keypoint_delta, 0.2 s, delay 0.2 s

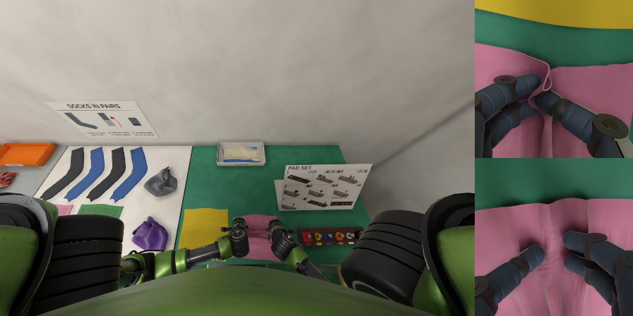R 178 912 106, 0 100 0, -2 0 -100, 16, tips 0 -17 146, 12 17 147, -12 16 147. L 9 914 113, 1 100 -1, 0 1 100, 0, tips 0 -8 140, 12 -20 145, -12 -17 145. Base. Head 0 58. Camera 1730, 0 85 53, 100 0 0

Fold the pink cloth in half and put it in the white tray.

R501499495500499527499500477t500489500i500512500m500512500 L500502500499499500499499500t500483488i500515495m500520492 B500500500
